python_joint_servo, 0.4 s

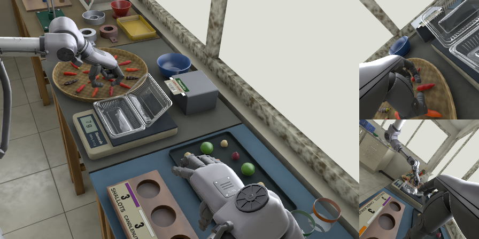R joints -5 25 117 92 -87 -67, 351 -156 887, 0 50 -86, 0 86 50, 96, tips 15 -12 123, 26 105 124, 5 106 125, -16 106 122, -40 102 103. L joints -24 33 111 23 -47 13, 369 411 768, 0 0 -100, -100 2 0, 10, tips 16 -28 108, 22 -64 109, 5 -43 75, -11 -40 67, -27 -38 59. Torso joints 468. Base. Camera 108 -492 1432, 39 65 -65, 88 -47 6
right.servo_j([-0.079, 0.441, 2.039, 1.597, -1.524, -1.175])
right.gripper.move(0.096)
right.move_thumb(0.015, -0.012, 0.123)
right.move_index(0.026, 0.105, 0.124)
right.move_middle(0.005, 0.106, 0.125)
right.move_ring(-0.016, 0.106, 0.122)
right.move_little(-0.040, 0.102, 0.103)
left.servo_j([-0.419, 0.582, 1.929, 0.394, -0.824, 0.231])
left.gripper.move(0.010)
left.move_thumb(0.016, -0.028, 0.108)
left.move_index(0.022, -0.064, 0.109)
left.move_middle(0.005, -0.043, 0.075)
left.move_ring(-0.011, -0.040, 0.067)
left.move_little(-0.027, -0.038, 0.059)
torso.move(0.468)
base.move(0.000, 0.000, 0.000)

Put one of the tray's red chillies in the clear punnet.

right.servo_j([-0.079, 0.442, 2.039, 1.598, -1.524, -1.176])
left.servo_j([-0.360, 0.536, 1.856, 0.406, -0.820, 0.164])
left.move_middle(0.005, -0.043, 0.074)
